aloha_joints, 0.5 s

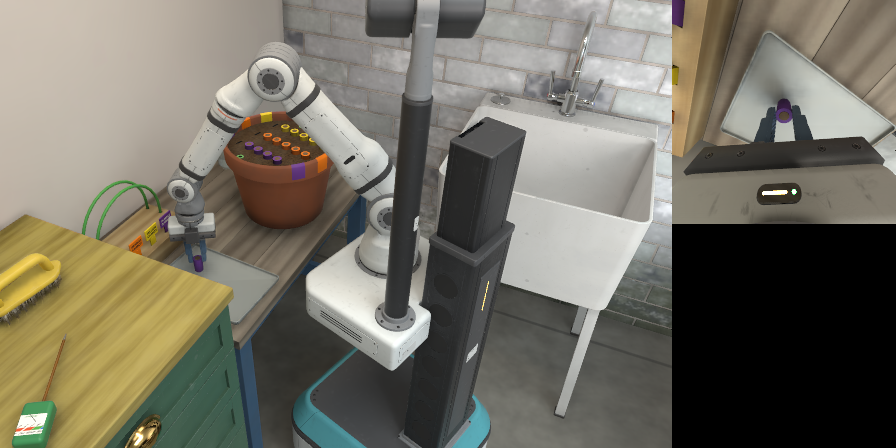R joints -36 35 113 0 32 74, 456 288 50, 0 1 -100, -63 -78 0, 22. Torso joints 387. Base. Camera -576 920 1046, 52 -60 -61, -75 -67 1
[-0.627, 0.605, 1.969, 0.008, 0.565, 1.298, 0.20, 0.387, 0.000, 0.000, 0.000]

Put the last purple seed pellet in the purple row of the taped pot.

[-0.624, 0.531, 1.966, 0.007, 0.641, 1.296, 0.12, 0.387, 0.000, 0.000, 0.000]
